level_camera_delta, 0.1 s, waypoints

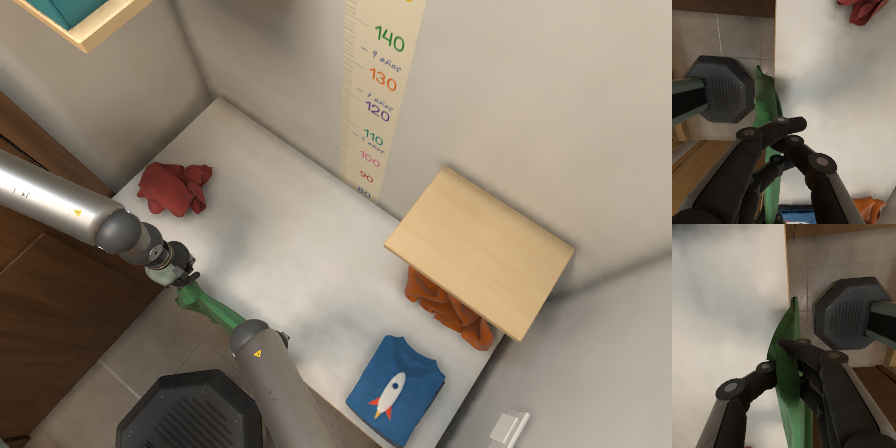R -134 1037 72, 1 100 3, -61 3 -79, 0, tips 0 -5 143, 23 2 144, 0 12 149, -23 0 144. L -338 965 244, 2 100 2, 62 -3 78, 0, tips 0 -8 140, 23 14 139, 0 -19 152, -23 13 139. Base. Camera 1176, 1 94 35, 100 -1 0

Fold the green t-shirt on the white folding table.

R509513511499500501500t500509496i500500500m500486495r500500501 L515517518498500501500t500484487i500500500m500535484r500498500 B500500500
